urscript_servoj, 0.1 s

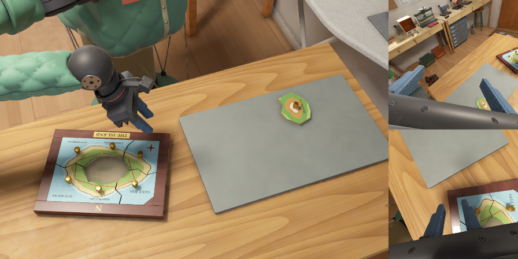R joints 124 73 -111 140 -80 63 10, 538 -229 99, 25 38 -89, 84 -55 0, 32. L joints 91 57 -44 110 -81 71 -18, 718 246 461, 58 -67 -47, -81 -42 -40, 110. Torso joints 482. Camera 1066 -466 913, -46 32 -83, 57 82 0
servoj([2.1607, 1.2660, -1.9396, 2.4449, -1.3983, 1.1011, 0.1750]) # right
rq_move(180) # right
servoj([1.5881, 0.9973, -0.7738, 1.9219, -1.4139, 1.2398, -0.3100]) # left
rq_move(0) # left
set_torso([0.482])

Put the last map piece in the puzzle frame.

servoj([2.1739, 1.1443, -1.9544, 2.4590, -1.5243, 1.0587, 0.5105]) # right
servoj([1.5893, 0.9973, -0.7731, 1.9218, -1.4130, 1.2404, -0.3097]) # left
